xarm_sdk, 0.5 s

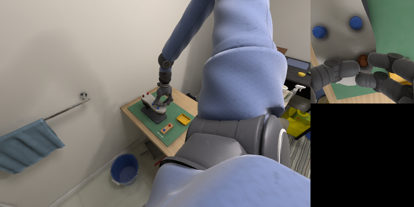R 504 -632 166, 0 0 -100, -41 -91 0, 2, tips 0 -15 159, 15 17 161, -15 1 155. Base. Head -50 44. Camera 107 -71 848, 46 -55 -70, -76 -65 0
arm.set_servo_cartesian([503.7, -631.9, 165.7, 179.9, -0.1, -24.1])
arm.set_gripper_position(10)
arm.move_thumb(0.0, -15.4, 158.7)
arm.move_index(15.2, 16.9, 160.8)
arm.move_middle(-15.2, 0.7, 155.0)
base.move(0.0, 0.0, 0.0)
head.move(-49.7, 44.0)

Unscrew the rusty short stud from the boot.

arm.set_servo_cartesian([504.1, -639.1, 164.1, 179.8, 0.4, 24.9])
arm.set_gripper_position(0)
arm.move_thumb(0.0, -5.1, 151.7)
arm.move_index(15.2, 1.2, 152.9)
arm.move_middle(-15.2, 0.6, 155.0)
base.move(0.2, 0.0, 0.0)
